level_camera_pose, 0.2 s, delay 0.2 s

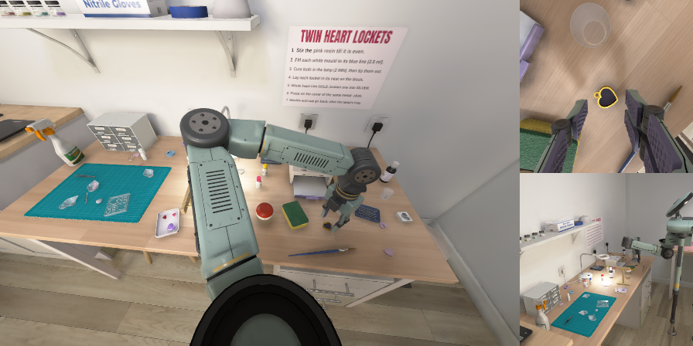R 242 527 304, 0 100 0, 52 0 -85, 45. Base. Head 4 45. Camera 580, 0 71 71, 100 0 0
R561632326500600500552500415045 B500500500 E500500

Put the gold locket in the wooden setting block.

R561633326500600500559500419040
